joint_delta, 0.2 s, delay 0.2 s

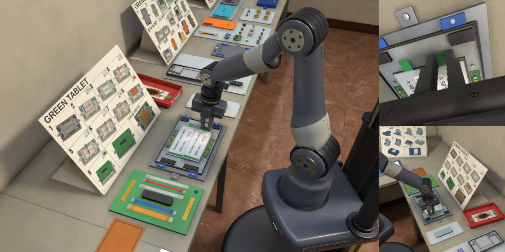R joints 49 24 104 4 49 69, 317 -282 808, 8 -1 -100, -85 51 -7, 15. Torso joints 359. Camera 540 625 1673, -13 -72 -68, -98 18 0

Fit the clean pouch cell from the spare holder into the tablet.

R507496507496495495485
